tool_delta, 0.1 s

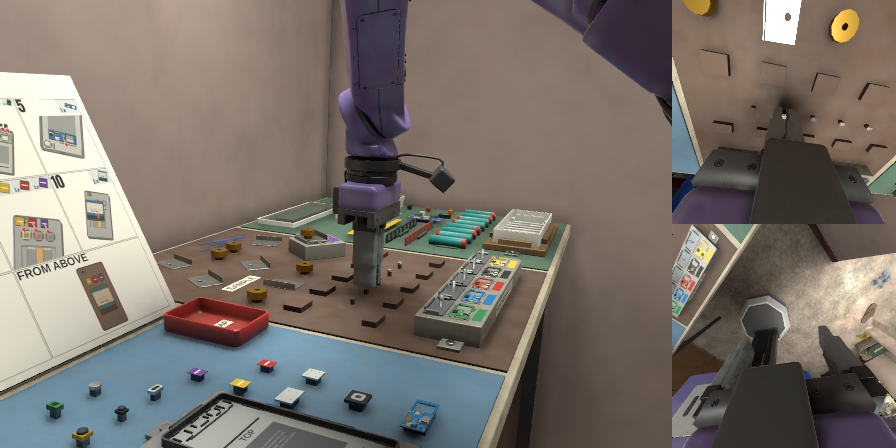R 509 -56 792, 0 100 0, 85 0 52, 94. L 48 227 745, 0 100 0, 42 0 91, 7. Base. Camera 252, 1 21 98, 100 -3 0

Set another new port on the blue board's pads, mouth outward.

R500500500 L494499472500500500499 B500500500
